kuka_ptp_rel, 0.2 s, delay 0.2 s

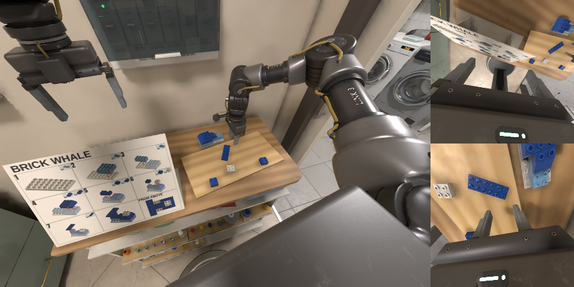R joints 104 37 -121 95 -66 9 -119, 551 -318 79, 1 0 -100, 100 -8 1, 46. L joints 155 0 -146 96 -27 60 -172, 497 101 402, 0 0 -100, 0 -100 0, 110. Torso joints 745. Head -24 48. Camera 123 -33 600, 61 -27 -74, -41 -91 0

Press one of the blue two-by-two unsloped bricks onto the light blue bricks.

R: PTP_REL {A1 2.34, A2 6.97, A3 -2.63, A4 8.32, A5 0.02, A6 -2.92, A7 2.19}
L: PTP_REL {A1 0.12, A2 0.00, A3 0.00, A4 -0.06, A5 -0.02, A6 0.15, A7 -0.03}
SET_torso({t1 -1.0})
